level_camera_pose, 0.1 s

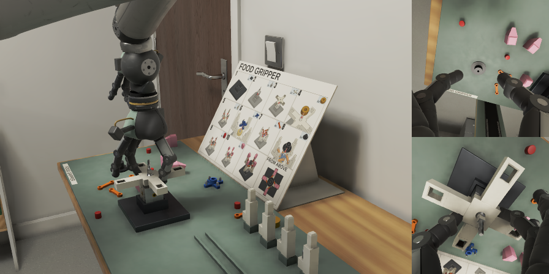R -133 378 883, 1 100 0, -86 0 52, 46, tips 0 -33 144, 23 77 145, 0 31 146, -23 77 145. L -198 301 1182, -1 100 0, 65 1 -76, 48, tips 0 33 145, 23 -103 129, 0 -32 147, -23 -101 131. Base. Camera 479, -1 32 95, 100 4 0
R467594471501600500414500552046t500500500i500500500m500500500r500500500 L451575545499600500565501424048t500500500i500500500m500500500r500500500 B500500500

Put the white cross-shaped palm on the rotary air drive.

R467596471501600500414500552031t500519495m500470490 Lt500501500m500499500r500498498
